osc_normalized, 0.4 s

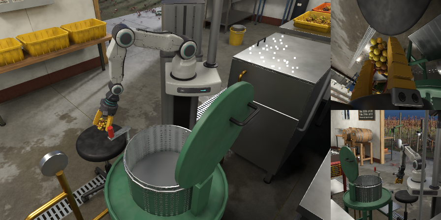R 260 -454 767, 17 -39 -91, -17 89 -42, 64. Camera 1229 -108 1598, -80 0 -60, 1 100 -1

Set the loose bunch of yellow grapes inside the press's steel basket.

[0.263, 0.376, 0.379, 0.009, 0.006, 0.226, -0.20]
